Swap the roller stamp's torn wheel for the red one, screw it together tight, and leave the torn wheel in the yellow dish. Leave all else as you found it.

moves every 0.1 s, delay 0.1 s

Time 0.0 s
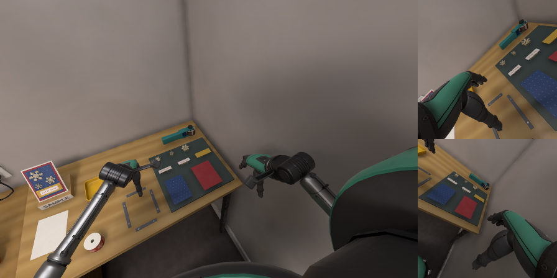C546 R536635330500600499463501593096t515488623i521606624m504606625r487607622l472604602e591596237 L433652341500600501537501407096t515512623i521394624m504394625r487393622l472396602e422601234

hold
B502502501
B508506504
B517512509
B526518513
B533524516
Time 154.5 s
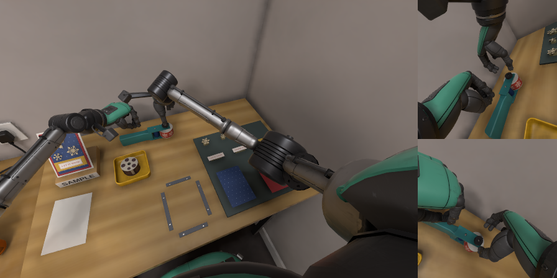C550 R462619373501600500469501595047t515516624i524578625m507578626r490540566l478539560e540583303 L437618363514594532461535415000t516456622i525449626m505451624r490458558l478459553e406581245

R501500499
hold
Ll500500501
hold
R501497498 L499497498t499504501i500499500m499497501r500500501
R503492495 L498491494t499513502i501490502m500488503r500500502l500500502
R507483491500499500500 L497482488t499522502i501483501m500482501l500500503
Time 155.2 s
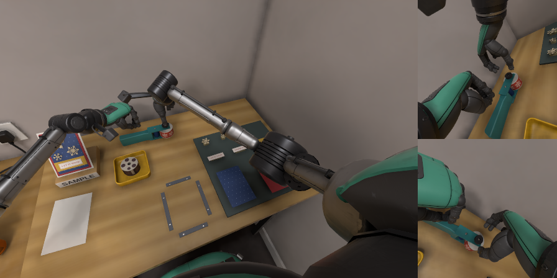C550 R462618372501600500469501595047t515516624i524578625m507578626r490540566l478539560e541583303 L437618362515594532461535415000t516457622i525448626m505450625r490459560l478460555e405581244

R511473486e516499503 L495473481t499521501i500481500m500478500r500500502l500500502
R514466482500498500500 L494467476i500483499m500485499r500500502l500500502
R515464481500498500500 L494465475t500506500i499492499r500500502
R513470483 L495469478i499498499m501498500r500500502
R509478488 L496477485r500500502l501501501
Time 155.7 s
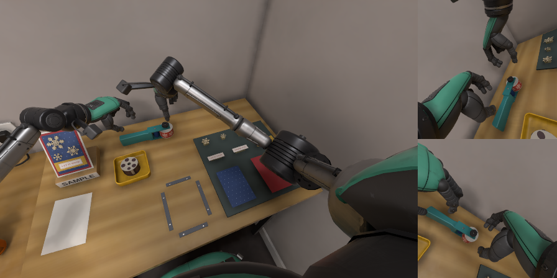C550 R468603364500600500467500594047t515516624i524578625m507578626r490540566l478539560e549583305 L435603352514594532461535415039t514480624i525426626m505426625r490459564l478460558e396578235

R505487493499499500500 L497487491t500499500
R502494498 Lt500499501m500501500r500501501
Lm500501500r500501501l500501501
hold
hold
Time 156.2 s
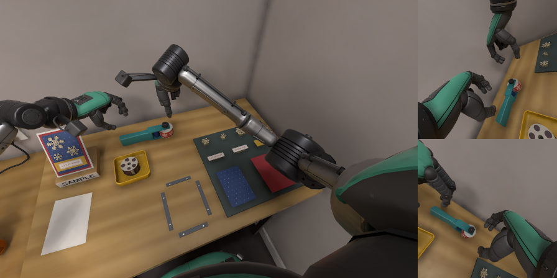C550 R470599362500600499466501594047t515516624i524578625m507578626r490540566l478539560e550582305 L434598349514594532461535415037t515479625i524427625m506427625r490460566l479461560e395577234

hold
hold
hold
hold
hold
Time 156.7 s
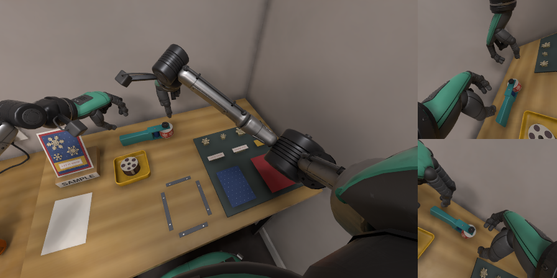C550 R470599362500600499466501594047t515516624i524578625m507578626r490540566l478539560e550582305 L434598349514594532461535415037t515479625i524427625m506427625r490460566l478461560e395577234

hold
hold
hold
hold
hold
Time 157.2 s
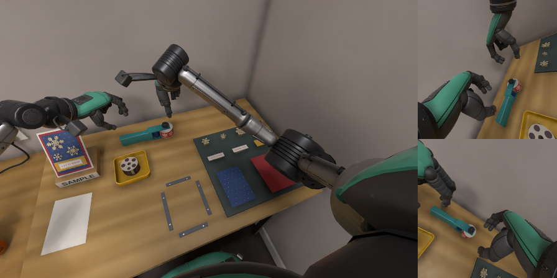C550 R470599362500600499466501594047t515516624i524578625m507578626r490540566l478539560e550582305 L434598349514594532461535415037t515479625i524427625m506427625r490460566l478461560e395577234

done
